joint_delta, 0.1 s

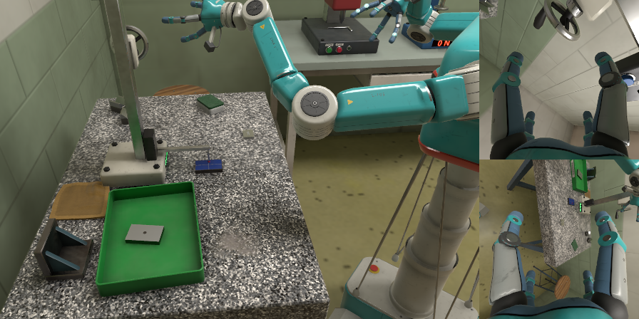R joints 63 37 -20 129 79 -88 87, 380 -48 326, 29 72 -63, 94 -11 32, 126, tips 0 -73 123, 72 0 123, 0 72 123, -72 0 123. L joints 62 52 -26 82 9 -56 -39, 723 415 414, 96 27 -4, -27 96 -2, 126, tips 0 72 123, 72 0 123, 0 -73 123, -73 0 123. Torso joints 507. Camera -41 1139 696, 50 -63 -59, -79 -62 -1

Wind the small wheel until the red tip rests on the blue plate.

done
